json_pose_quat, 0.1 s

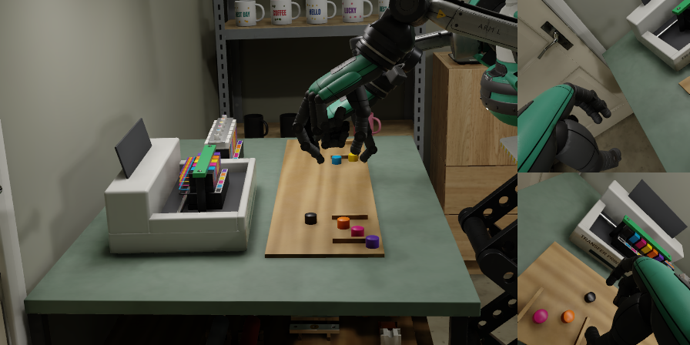R 415 141 143, 0 0 -100, 100 4 0, 42, tips 17 9 116, 14 88 119, 7 43 74, -10 40 66, -21 39 60. L 431 430 247, 0 0 -100, -100 0 0, 43, tips 15 -18 125, 24 -76 125, 6 -76 125, -10 -40 66, -21 -39 59. Base. Camera 433 1466 528, 10 -95 -29, -99 -9 -4
{"right": {"position": [0.415, 0.141, 0.143], "rotation": [0.001, 0.691, 0.723, -0.002], "gripper": 0.042, "thumb": [0.017, 0.009, 0.116], "index": [0.014, 0.088, 0.119], "middle": [0.007, 0.043, 0.074], "ring": [-0.010, 0.040, 0.066], "little": [-0.021, 0.039, 0.060]}, "left": {"position": [0.431, 0.430, 0.247], "rotation": [0.001, 0.708, -0.707, -0.002], "gripper": 0.043, "thumb": [0.015, -0.018, 0.125], "index": [0.024, -0.076, 0.125], "middle": [0.006, -0.076, 0.125], "ring": [-0.010, -0.040, 0.066], "little": [-0.021, -0.039, 0.059]}, "base": [0.000, 0.000, 0.000]}

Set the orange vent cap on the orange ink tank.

{"right": {"position": [0.416, 0.140, 0.143], "gripper": 0.068, "thumb": [0.016, -0.010, 0.123], "index": [0.015, 0.104, 0.124], "middle": [0.007, 0.044, 0.073]}, "left": {"position": [0.431, 0.430, 0.248], "index": [0.023, -0.075, 0.125]}}
